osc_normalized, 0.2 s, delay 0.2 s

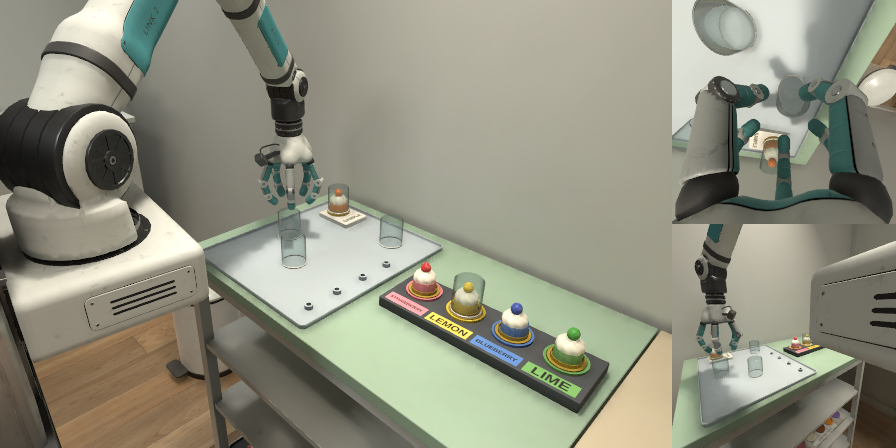R 537 295 111, 0 -1 -100, 56 83 0, 66, tips 0 -41 146, 39 -12 146, 24 33 147, -24 33 146, -39 -13 146. Base. Camera -27 -618 581, 54 71 -45, 80 -60 0

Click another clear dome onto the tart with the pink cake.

[0.000, 0.005, -0.009, 0.000, 0.000, 0.000, 0.17, 0.000, 0.000, 0.000, 0.000, 0.000, 0.000, 0.000, 0.000, 0.000, 0.000, 0.000, 0.000, 0.000, 0.000, 0.000, 0.000, 0.000, 0.000]
